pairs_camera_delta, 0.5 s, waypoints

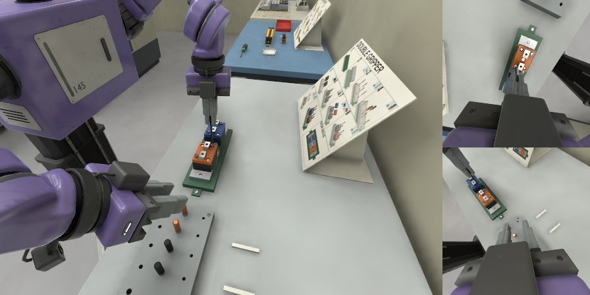R -81 81 331, 49 17 86, 72 47 -50, 26. L -27 -75 523, 0 76 65, -100 -4 5, 4. Base. Camera 471, 0 -73 -68

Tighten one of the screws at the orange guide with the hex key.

R: position x=+0 y=+0 z=+0 | L: position x=+1 y=+0 z=+0 rotation rx=-0.2 ry=-55.6 rz=-51.4 grip=-4 | base forward=+0 left=+0 turn_left=+0.0
